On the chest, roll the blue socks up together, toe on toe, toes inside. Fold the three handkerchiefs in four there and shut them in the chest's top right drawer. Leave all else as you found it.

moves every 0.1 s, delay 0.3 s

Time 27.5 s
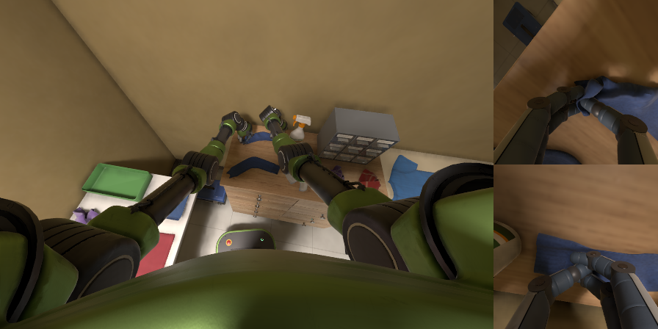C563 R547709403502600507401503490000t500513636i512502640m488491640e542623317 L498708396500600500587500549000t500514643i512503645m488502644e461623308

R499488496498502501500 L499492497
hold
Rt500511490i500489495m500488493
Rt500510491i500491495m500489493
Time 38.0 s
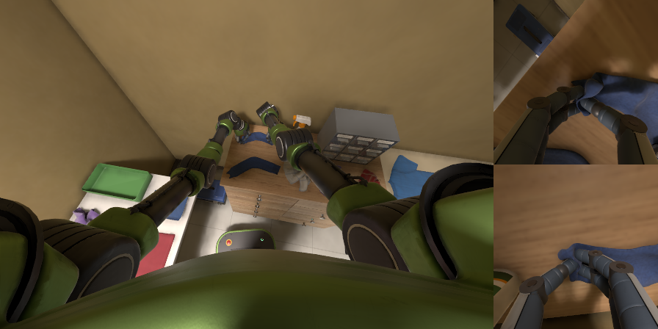C563 R541708397500600500403500525000t500495646i512507647m488508647e539613325 L494707396500600500588500548000t500514643i512503645m488502644e459625307

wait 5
R502494495501500499500 L501492498501500500500
R503486494502500499500 L501485497502500499500
R503478492504500499500 L501479495503500499500
R502471490505500499500 L500475491504499499500
R502468487507501498500 L500472487505499499500
R502470485507501497500 L499474483505499498500
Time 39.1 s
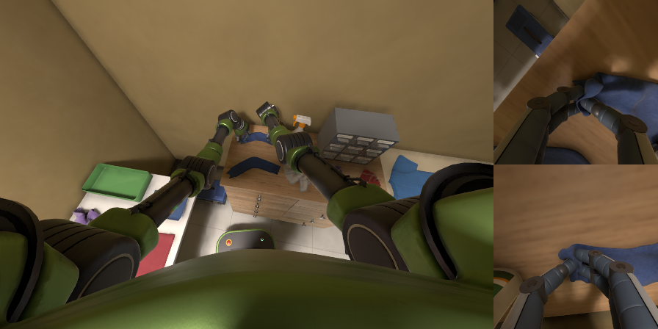C563 R542707396501600501403501526000t500495646i512507647m488508647e539617321 L494705396500600501588499548000t500514643i512503645m488502644e459626305

R501475482508501497500 L498477479504500498500
R500480477508500497500 L497482472504500498500
R499484471508500497500 L495484465504500499500
R497487465508500497500 L494487457504500499500
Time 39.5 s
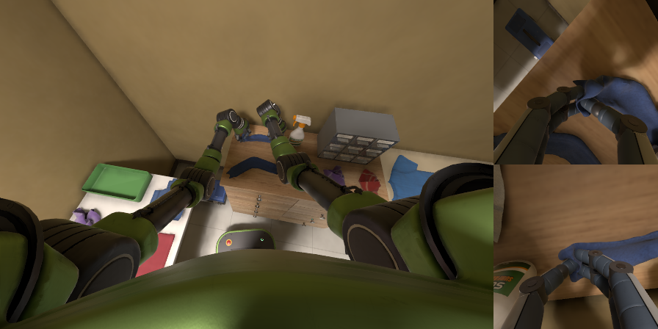C563 R542698394502600507403501526000t500495646i512507647m488508647e541630310 L494697393502600505587496548000t500514643i512503645m488502644e457634297

R496489460507500497500 L493489453504500499500
R495493458506500498500 L493493452503500499500
R495496459505500498500 L492497454502500499500
R494500461 L493501457
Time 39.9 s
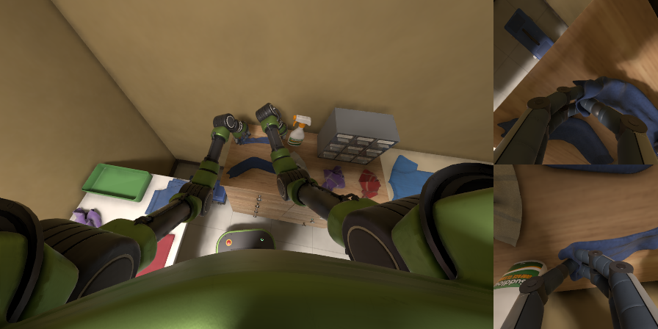C563 R542693387505599515404501526000t500495646i512507647m488508647e542639297 L493693385503600509587493548000t500514643i512503645m488502644e455642285

R494504462 L493504459
R494507463 L493506461
R494509463 L493508463
R494510465 L494510465
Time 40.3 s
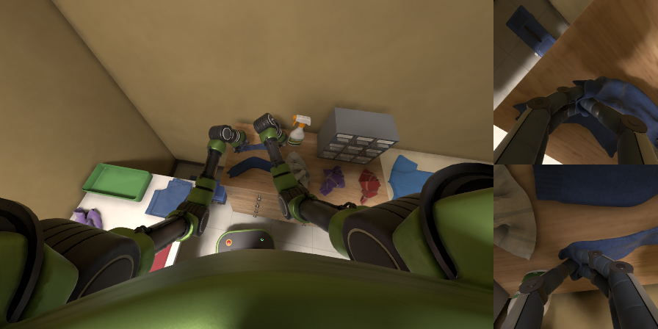C563 R541690374508597522404502526000t500495646i512507647m488508647e543647284 L491690370505599513587490548000t500514643i512503645m488502644e451649271

R494511468 L495511469
R496509477 L496509478
hold
L499502495
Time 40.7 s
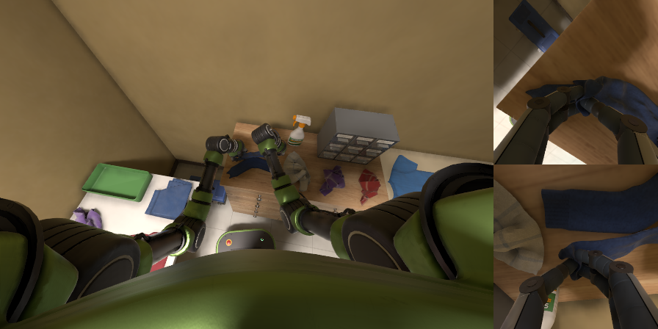C563 R539693363508597523404502526000t500495646i512507647m488508647e545650274 L488693358505599513587490548000t500514643i512503645m488502644e448652259

R500500498
hold
hold
hold
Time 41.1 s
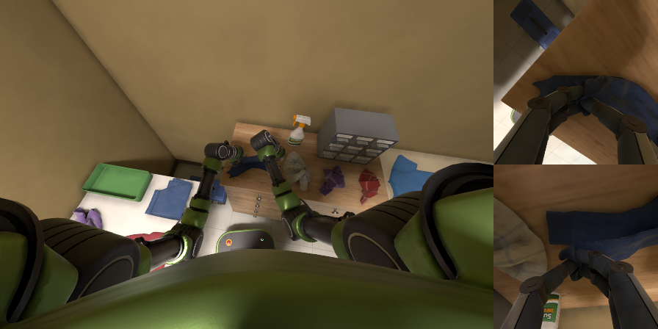C563 R538695358508597522404502526000t500495646i512507647m488508647e546651269 L487695353505599513587490548000t500514643i512503645m488502644e447653255

hold
R500500500
hold
hold
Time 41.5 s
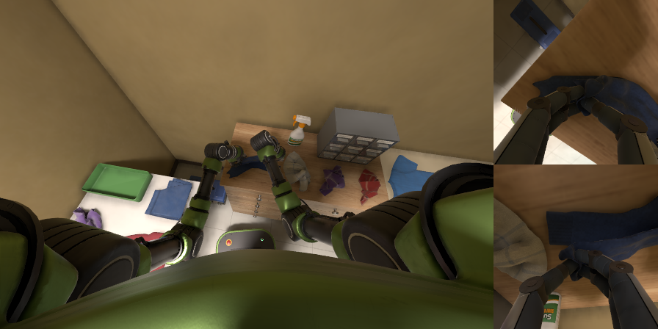C563 R537695357508597522404502526000t500495646i512507647m488508647e546651269 L487695353505599513587490548000t500514643i512503645m488503644e447653254

R500500500
hold
hold
R499503497499500501500 L500503496
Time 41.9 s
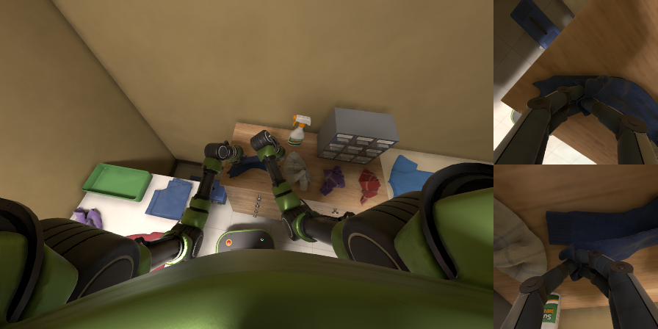C563 R538696357508597522404502526000t500495646i512507647m488508647e546651269 L487695353505599513587490548000t500514643i512503645m488503644e447653254

R498506496498500501500 L499507494499500501500
R498510494497500502500 L499510492498500501500
R498511493497500502500 L499512491497500501500
R498513492496500502500 L498514490496500501500
R498513492495500502500 L498515490495500501500
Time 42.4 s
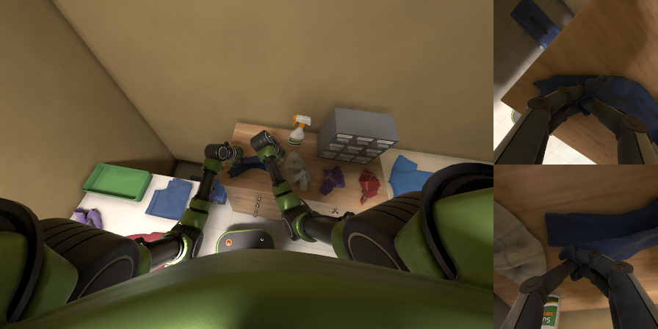C563 R537697357507597521404502526000t500495646i512507647m488508647e546651269 L487696352504599512587490548000t500514643i512503645m488503644e447653254

R498514492493500502500 L498515491494500502500
R498514492492500503500 L498514492494500502500
R498513492492500503500 L498513493494500502500
R498512493493500503500 L498512493494500502500
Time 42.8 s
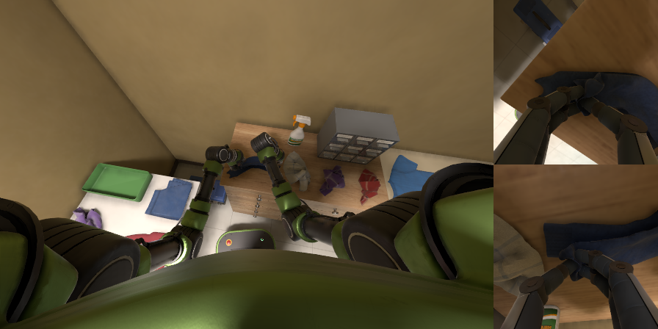C563 R536701355505598517404501526000t500495646i512507647m488508647e546651269 L487701349503600508587493548000t500514643i512503645m488503644e447653253

R499508495 L498508494
L499504496
hold
hold
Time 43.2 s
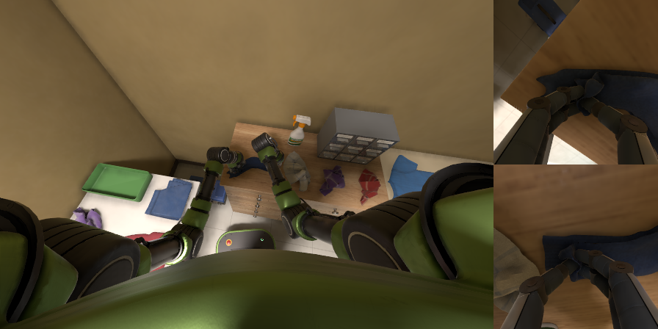C563 R536705352502600508404500526000t500495646i512507647m488508647e546651271 L486705347501600501587499549000t500514643i512503645m488502644e447653254

hold
R502500498t500523487i500483492m500483492 L498499498t500467478m500524483
R504500497t500512492i500492495m500492495 L496499497t500476487i500515489m500512491
R507500496t500490498i500510499m500509499 L494500496t500498498i500488499m500487500
R508499496t500475499i500522500m500521500 L493500495t500515503i500471502m500469503
R508499496t500472501i500524501m500523501 L493500495t500520504i500467502m500467504
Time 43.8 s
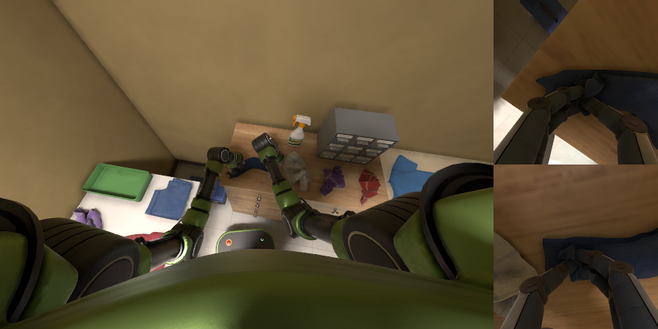C563 R536706352502600507403500526000t500495646i512507647m488508647e546651271 L486706346500600500587500549000t500514643i512503645m488503644e447653254

R507499496t500481501i500517501 L493499495t500519503i500474501m500475502
R506500497t500493500i500507500m500507500 L494499496t500508501i500489500m500490500
R506499497 L494499496t500502500m500498500
R505499497 L495499497t500499500i500501500
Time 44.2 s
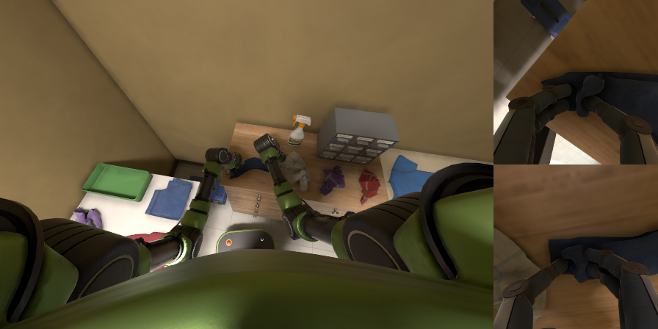C563 R538706351502600507404500526022t500480645i512520646m488520646e547651269 L484706345500600500587500549018t500520644i512486646m488485645e447653253

R504499497500499499500 L496499497
R502498498501499499500 L497498497
R501497498502499499500 L498497497
R501495498503499499500 L498496498
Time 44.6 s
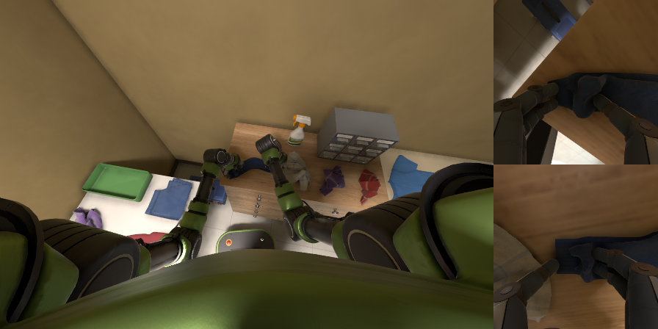C563 R540706350502600507403500526045t500468645i512531647m488531647e548652268 L482706344500600500587500549046t500532646i512469646m488469647e446653252

R501494498503499499500 L499494498
R501493498 L499493498
R500492498502499499500 L499492499
R500491498502499499500 L499491499
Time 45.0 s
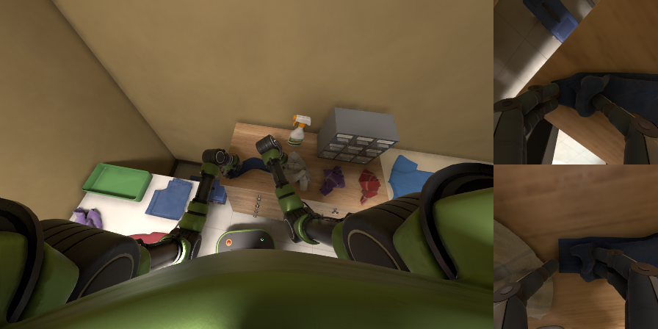C563 R541706350502600508403500525045t500468645i512531647m488531647e548652267 L481705344500600500587500549045t500532646i512469646m488469647e446653251

R500491499502498499500 L499491499
R500491499502499499500 L499491499
R500491499502499499500 L499491499
hold
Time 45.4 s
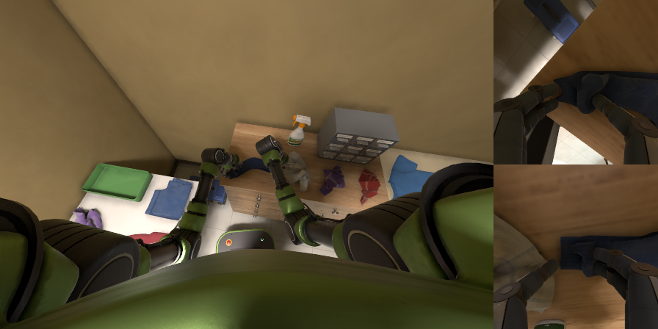C563 R541703350503599511403501524045t500468645i512531647m488531647e548652266 L481703344500600500587500549045t500532646i512469646m488469647e446653251

L500496499
hold
hold
hold
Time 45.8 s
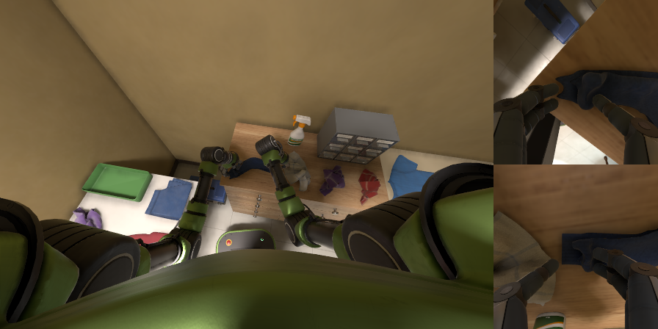C563 R541701350504599513403501523045t500468645i512531647m488531647e548652265 L480701344500600500587500549045t500532646i512469646m488469647e446653251

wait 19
R496498501t500504500i500496500m500496500 L503499500t500496500i500504500m500504500
R491498502t500512500i500488500m500488500 L507499500t500495500m500505500
R487497504500501500500t500512500i500488500m500488500 L510499501t500499500i500501500m500501500
R485498505t500512500i500488500m500488500 L511499501t500489497i500508498m500508498
R485498506501502501500t500506500i500495500m500495500 L511499502t500499500i500502500m500502500
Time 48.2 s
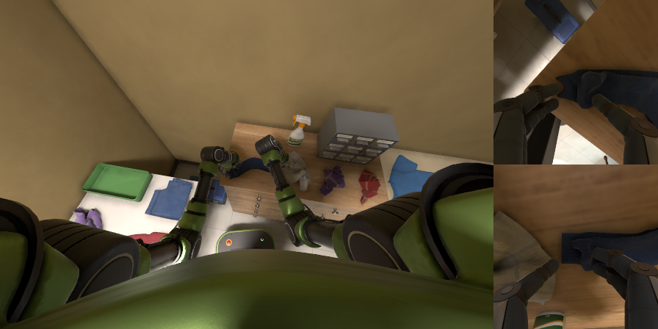C563 R540700350504599513403501523041t500471645i512529647m488529647e548652265 L481700344500600500587500549042t500530646i512471646m488471647e446653251

R485499506t500506498i500495498m500495498 L510499502t500489497i500508498m500509498
R489500505t500503500i500496500m500496500 L509500502t500503501i500499501m500498501
Rt500504500i500496500m500495500 L507500501i500498501
Ri500497501 Lm500496501
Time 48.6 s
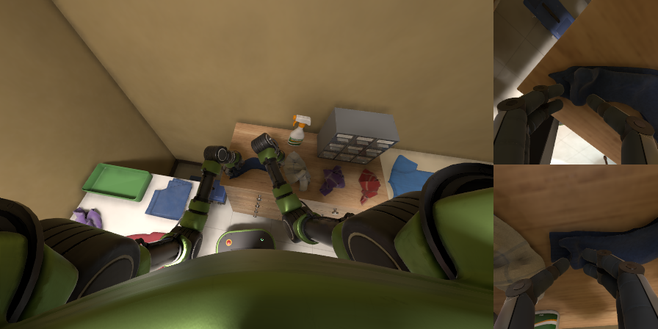C563 R536700352504599513403501524017t500483645i512517647m488517647e547652267 L484700344500600500587500549031t500524645i512476646m488476646e446653252

Rt500504499i500497499m500497499 L502500500t500503501
R500499499t500512495i500490496m500491496
Rt500503499i500497499m500498499
Rt500507497i500494498m500494498
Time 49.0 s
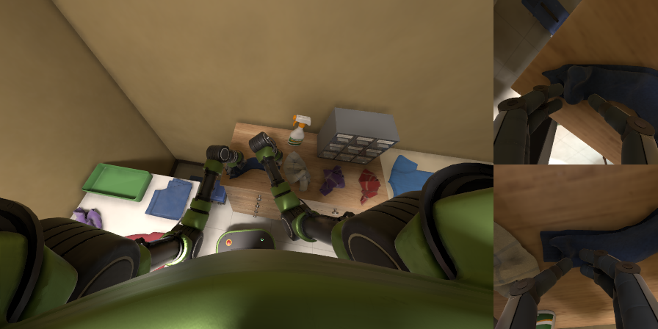C563 R534700353504599514403500525008t500488645i512513647m488512646e546651269 L486700345500600500587500549033t500526645i512475646m488475646e447653253

Rt500493503i500504502m500504502
Rt500494503
Rm500504502 L500500499
hold
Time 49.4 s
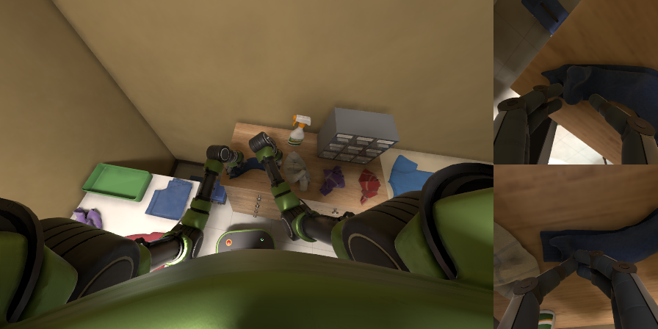C563 R534700353504599514403500525000t500495642i512507644m488507644e546651269 L486701345500600500587500549035t500527646i512475646m488475646e447653254

L500501499
L500501499
L500502499
hold
hold
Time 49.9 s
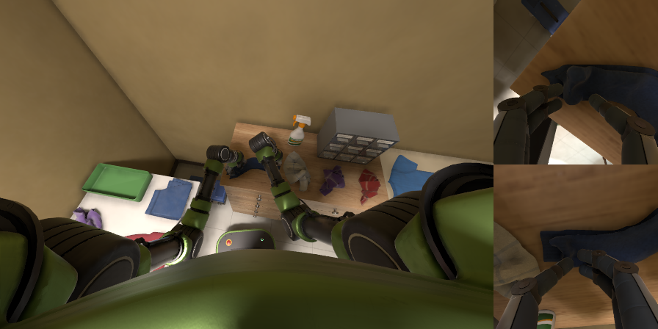C563 R534700353504599514403500525005t500488646i512511646m488511646e546651269 L486701345500600500587500549035t500527646i512475646m488475646e447653254

hold
hold
R504501497499501500500 L499500498t500508500i500491500m500492500
R507503496498501500500 L498500498t500514500i500486500m500486500
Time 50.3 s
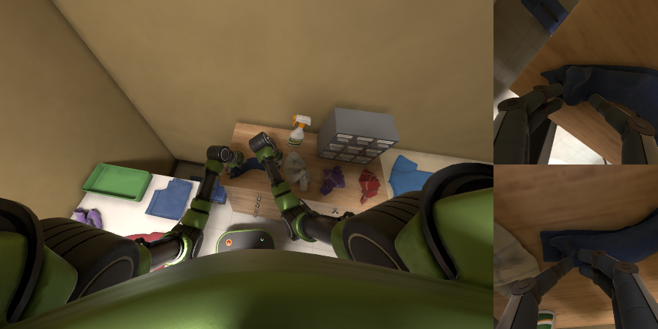C563 R534700353504599514403500525005t500488646i512511646m488511646e546651269 L486701345500600500587500549035t500527646i512475646m488475646e447653254

R511506494497501501500 L497499497t500512500
R513507494497500501500 L496499497
R514508493497500501500 L496499497m500497500
R515508493497500501500 L496499497
R515508493497501501500 L496499497
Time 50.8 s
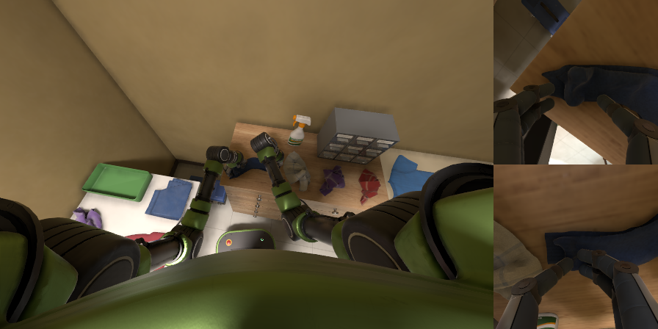C563 R536701352503599512403500526005t500488646i512511646m488511646e546651269 L486701345500600500587500549059t500539646i512463646m488463647e447653253

R514507493497501501500 L496499497
R513507494497501500500 L496500497
R512506495497500500500 L497500497
R509504496
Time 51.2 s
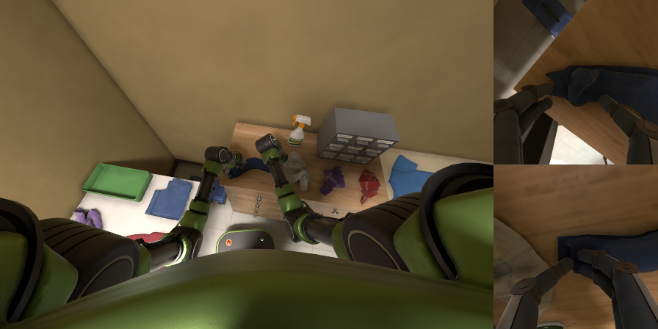C563 R540704350502600508403500526005t500488646i512511646m488511646e548652268 L484701344500600500587500549062t500540646i512461646m488461647e447653252

hold
hold
hold
hold
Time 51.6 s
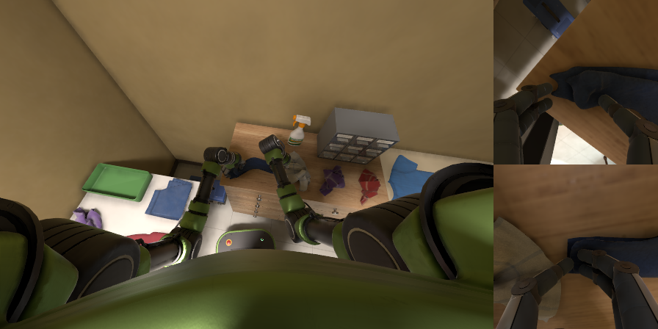C563 R544706349502600505403501526006t500488646i512511646m488511646e549652267 L484701343500600500587500549062t500540646i512461646m488461647e446653251

R501497498502500500500 L504499501501500499500t500496500i500504500m500504500
R502493498503499499500 L508500503502500497500t500488500i500512500m500512500
R502490497505498498500 L512500505503500495500t500488500i500512500m500512500
R503488497506497497500 L513501505503500495500t500496499i500503500m500503500
R503486497507497497500 L511502504503500495500t500482495i500514497m500514497
R503485497508497497500 L509503503503501495500t500494499i500504499m500504499
